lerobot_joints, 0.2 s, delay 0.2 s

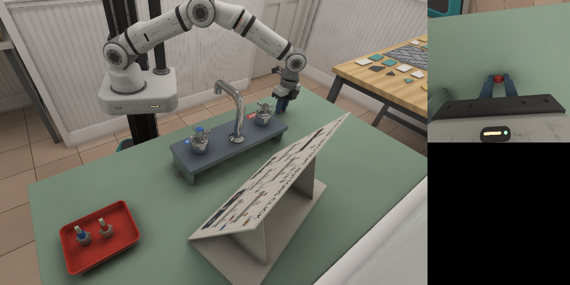R joints -68 55 61 0 64 44, 317 649 833, 0 -1 -100, -42 91 -1, 23. Torso joints 421. Camera 1096 201 1414, -72 15 -68, 16 99 5
{"j1.pos": -68.4, "j2.pos": 55.4, "j3.pos": 60.9, "j4.pos": -0.1, "j5.pos": 64.0, "j6.pos": 43.8, "grip.pos": 21, "t1.pos": 421.0}

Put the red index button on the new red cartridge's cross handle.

{"j1.pos": -68.2, "j2.pos": 53.0, "j3.pos": 59.7, "j4.pos": -0.1, "j5.pos": 67.5, "j6.pos": 43.5, "grip.pos": 17, "t1.pos": 421.1}
